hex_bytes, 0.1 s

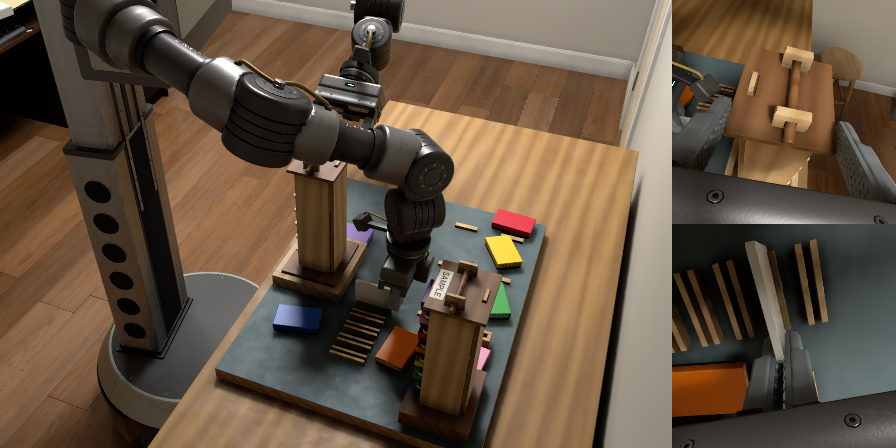R 101 881 850, -8 100 4, 37 -1 93, 4. L -9 667 1001, -34 47 -81, -92 0 39, 81. Base. Camera 1756, 0 64 77, 100 0 0

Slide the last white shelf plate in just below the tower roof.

8127FB7A67EA80D7E2FF98008008008008008005AA800800800
